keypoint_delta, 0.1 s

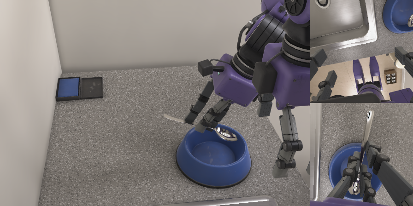R 111 533 617, -43 90 3, 6 0 100, 7. L 205 406 421, 0 100 0, -12 0 99, 128. Camera 657, 0 61 79, 100 0 0

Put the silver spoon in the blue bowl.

R500502500500501508499501493 L500500500
